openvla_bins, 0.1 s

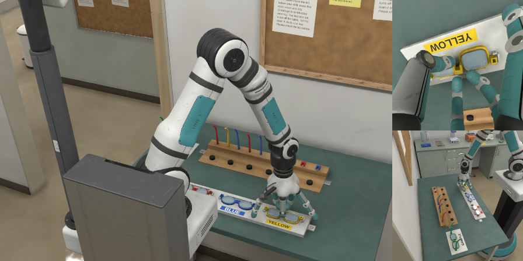R 279 255 1595, 9 84 53, 16 -54 83, 26, tips 0 -20 146, 90 -29 144, 13 19 146, -13 16 146, -99 -32 140. Base. Camera 1146, -5 -83 -55

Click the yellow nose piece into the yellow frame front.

128 127 127 130 149 144 43 128 128 128 133 126 125 128 127 128 128 128 128 125 127 125 128 128 128
